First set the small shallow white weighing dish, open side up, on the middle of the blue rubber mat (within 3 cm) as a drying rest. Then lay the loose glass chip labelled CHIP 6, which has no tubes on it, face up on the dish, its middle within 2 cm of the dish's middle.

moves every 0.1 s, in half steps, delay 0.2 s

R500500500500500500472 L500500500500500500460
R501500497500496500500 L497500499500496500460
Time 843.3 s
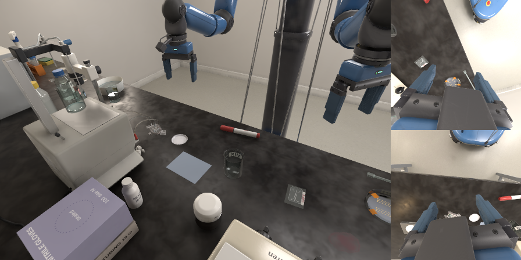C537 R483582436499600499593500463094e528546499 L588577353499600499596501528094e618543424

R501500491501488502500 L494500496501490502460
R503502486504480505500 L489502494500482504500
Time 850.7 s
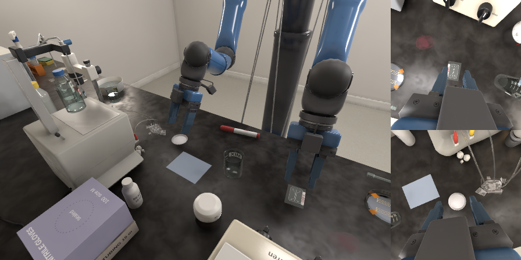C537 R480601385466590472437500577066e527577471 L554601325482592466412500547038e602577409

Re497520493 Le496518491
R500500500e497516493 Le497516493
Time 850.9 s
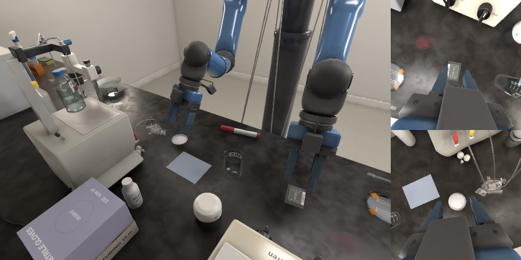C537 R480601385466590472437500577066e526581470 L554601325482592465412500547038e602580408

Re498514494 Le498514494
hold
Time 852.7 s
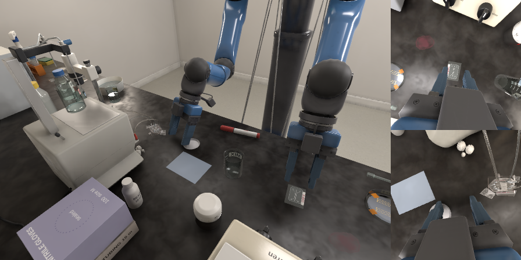C537 R479612384466590472437500577066e526588470 L554601325482592466412500547038e601585406

R502492499500500500506
R506476500
R520458496
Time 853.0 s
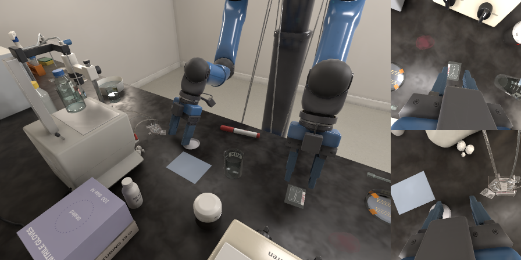C537 R479612384466590472437500577066e526588470 L554601325482592466412500547038e601585406

R531448491
R543454488
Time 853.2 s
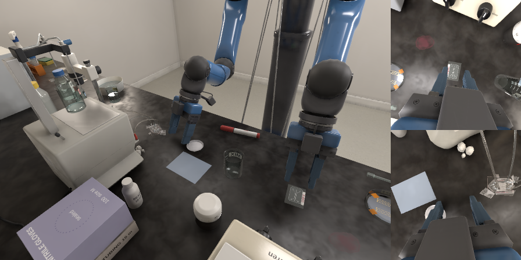C537 R480610384466590472437500577066e526587469 L554602325482592466412500547038e601585406

R548470486
R538488488
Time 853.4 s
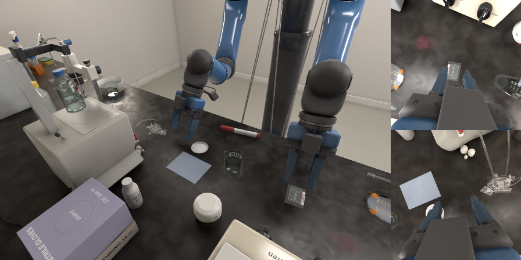C537 R483605383466590472437500577072e527586467 L554602325482592466412500547038e601585406

R524500490
R513506495
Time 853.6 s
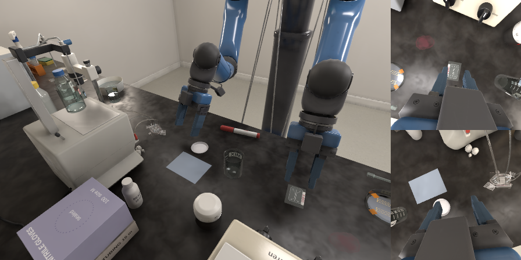C537 R488601381466590472437500577072e529585466 L554601325482592466412500547038e601585406

R506506498
hold
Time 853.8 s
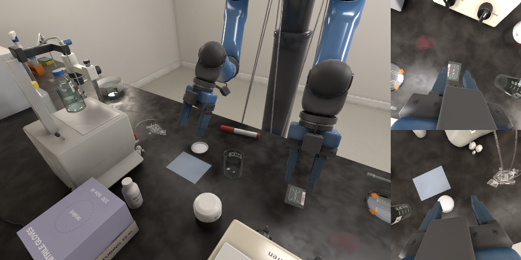C537 R491601380466590472437500578072e531585465 L554601325482592466412500547038e601585406

R500502500
hold
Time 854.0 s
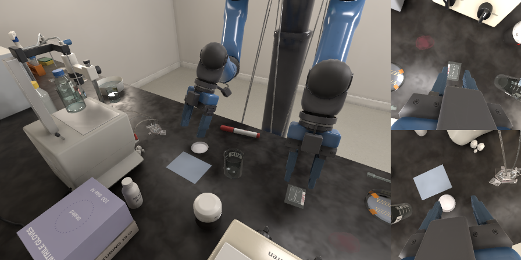C537 R492602380466590472437500578072e531585465 L554601325482592466412500547038e601585406

hold
hold
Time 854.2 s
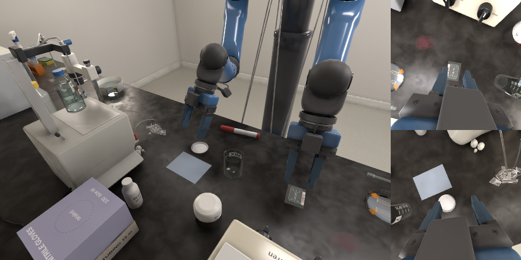C537 R492602380466590472437500577072e531585465 L554601325482592466412500547038e601585406

R511508489
R521518478
R523526473
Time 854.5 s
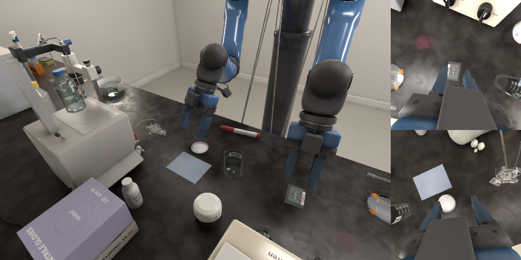C537 R492602380466590472437500577072e531585465 L554601325482592466412500547038e601585406

R521532472
R512534477
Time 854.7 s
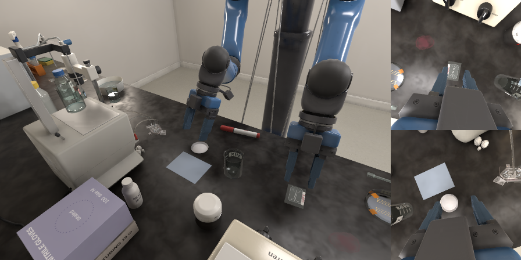C537 R494604377466590472437500577072e532584464 L554601325482592466412500547038e601585406

R501528487
R498518494
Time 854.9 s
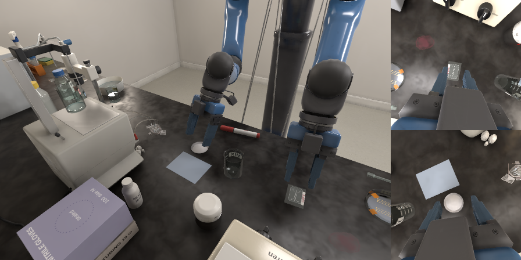C537 R496608374466590473437500578072e533583463 L554601325482592466412500547038e601585406

R497510499
hold
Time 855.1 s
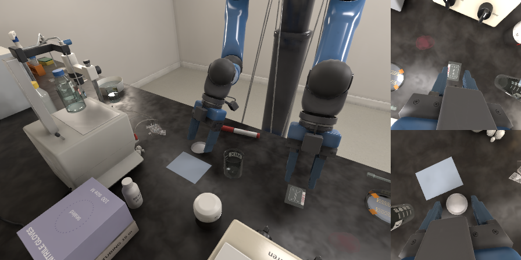C537 R497611372466590473437500578072e534583463 L554602325482592466412500547038e601585406

R500502500
R500500500
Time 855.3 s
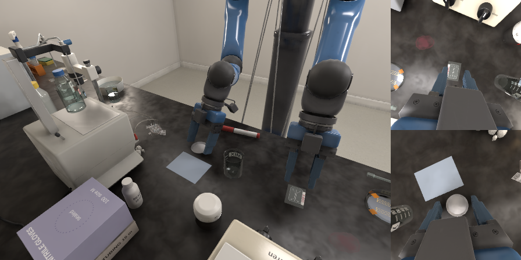C537 R496612372466590472437500577072e534583463 L554601325482592466412500547038e601585406

hold
hold
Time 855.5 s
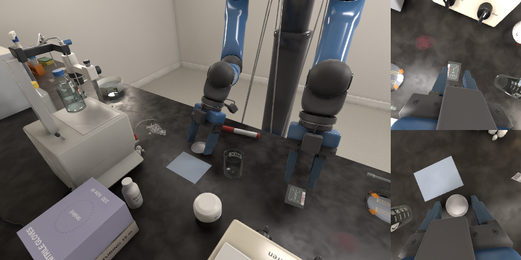C537 R496613372466590472437500577072e534583463 L554601325482592466412500547038e601585406

hold
R501498502500500500481
hold
R500500500
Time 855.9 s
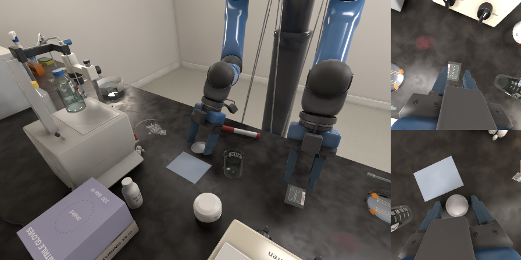C537 R496613372466590472437500577072e534583463 L554601325482592466412500547038e601585406

hold
hold
hold
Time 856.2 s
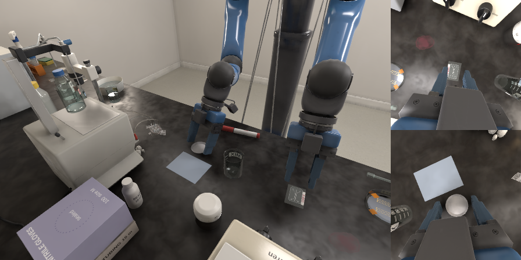C537 R496613372466590472437500577071e534583463 L554601325482592466412500547038e601585406

R500500500500500500497
hold
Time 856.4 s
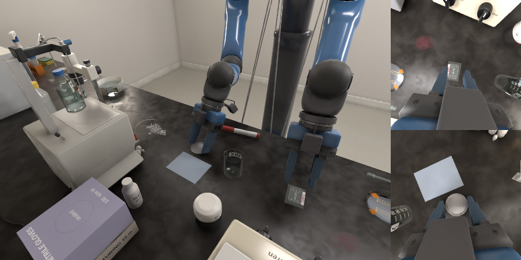C537 R496613372466590472437500577054e534583463 L554601325482592466412500547038e601585406

hold
R500490500500500500496
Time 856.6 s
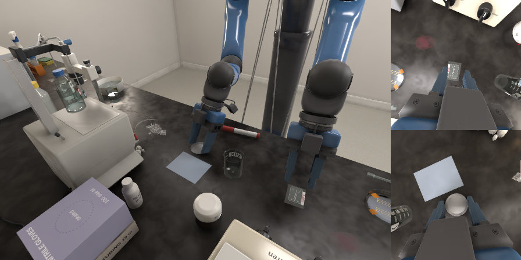C537 R496613372466590472437500577054e534583463 L554601325482592466412500547038e601585406

R499478498500500500509
R496466491500496500500
R492460482500488500500
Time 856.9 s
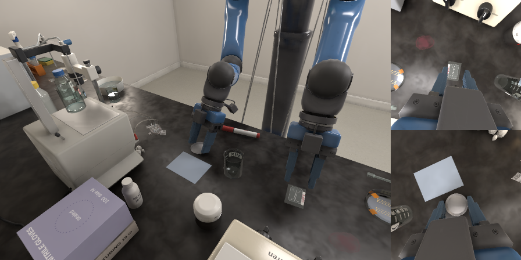C537 R496612372466590472437500577054e533583463 L554602325482592466412500547038e601585406

R486462467500478500500
R480470452500472500500
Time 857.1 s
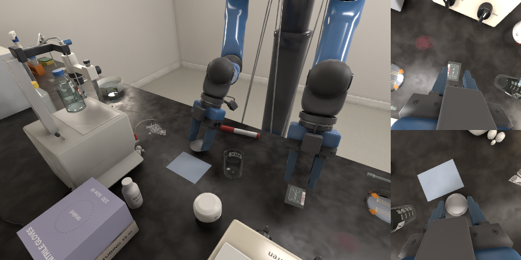C537 R496608371466590472436500577054e533582461 L554601325482592466412500547038e601585406

R479482444500470500500
R479494446500470500500
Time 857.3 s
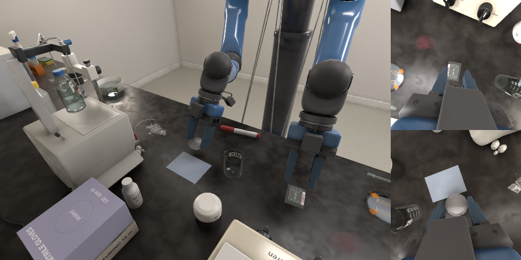C537 R494604368469590470430500571054e531578459 L554601325482592466412500547038e601585406

R481504456497474499500
R487510469497480499500
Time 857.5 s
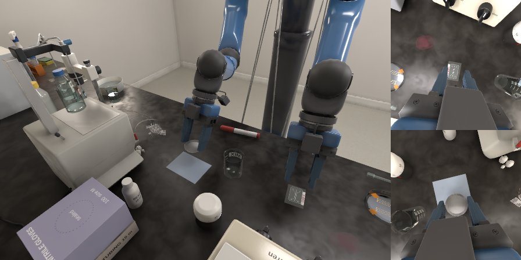C537 R492602362472590467422500563054e529572455 L554601325482592466412500547038e601585406

R494512481500488500500
R496510491500494500500
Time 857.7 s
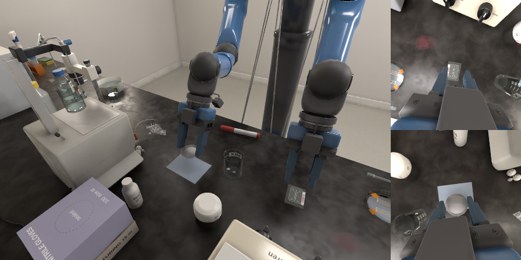C537 R490603356476590464416500555054e526567453 L554602325482592466412500547038e601585406

hold
R501502502500498500500
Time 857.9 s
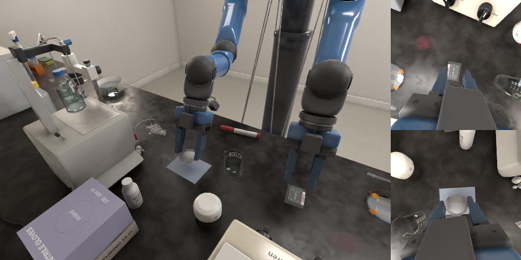C537 R489604354478590463414500551054e525564451 L554602325482592466412500547038e601585406

hold
hold
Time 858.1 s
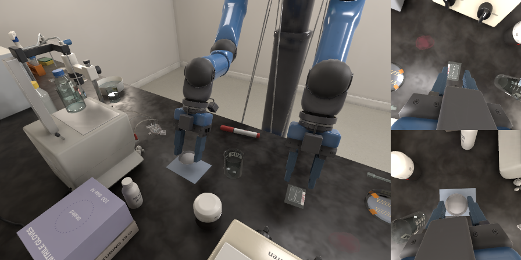C537 R489605354479590462413500550054e525564451 L554602325482592466412500547038e601585406

R498514496
R498528494
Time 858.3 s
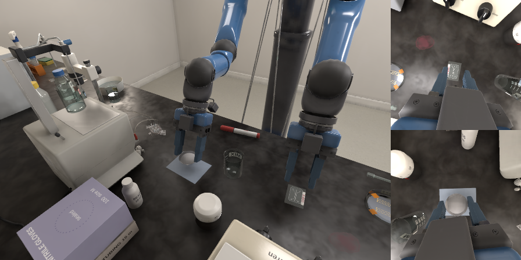C537 R489605354479590462413500549054e525564452 L554602325482592466412500547038e601585406

R496530495
R497528497
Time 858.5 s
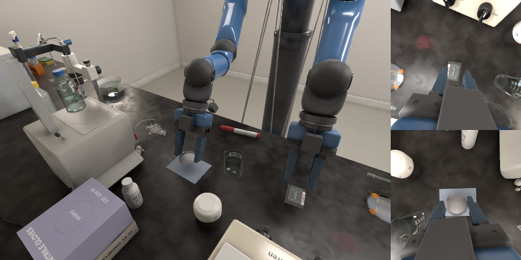C537 R489606354479590462413500549054e525564451 L554601325482592466412500547038e601585406

R500520500
R501510502
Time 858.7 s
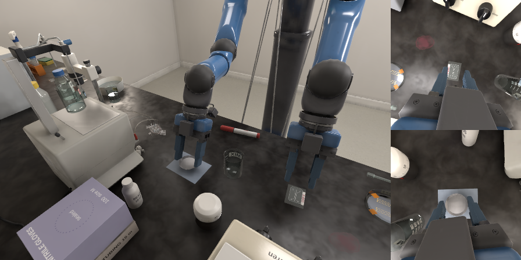C537 R488610353479590462413500549054e525563451 L554602325482592466412500547038e601585406

hold
hold
